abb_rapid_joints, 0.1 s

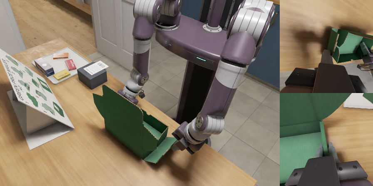R joints -18 44 51 81 30 -32 -14, 488 -115 846, 57 -10 -82, -1 -99 11, 18. L joints 12 50 21 85 38 36 -46, 480 194 918, 0 -37 -93, -1 -93 37, 0. Torso joints 809. Base. Camera 930 385 1617, -56 -47 -68, -66 75 3
T_ROB_R: MoveAbsJ [-17.6,43.9,51.3,81.4,29.8,-32.2,-14.0], vmax, fine, tool0;
T_ROB_R: g_MoveTo 17.6;
T_ROB_L: MoveAbsJ [11.8,49.5,20.6,84.9,38.3,35.9,-45.8], vmax, fine, tool0;
T_ROB_L: g_MoveTo 0.0;
Set_torso [808.8];
Set_base [0.0,0.0,0.0];

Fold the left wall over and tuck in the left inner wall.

T_ROB_R: MoveAbsJ [-18.3,45.3,51.9,80.6,30.5,-34.8,-14.1], vmax, fine, tool0;
T_ROB_R: g_MoveTo 14.5;
T_ROB_L: MoveAbsJ [7.4,47.8,21.5,85.8,43.5,37.3,-46.2], vmax, fine, tool0;
T_ROB_L: g_MoveTo 0.4;
Set_torso [807.8];
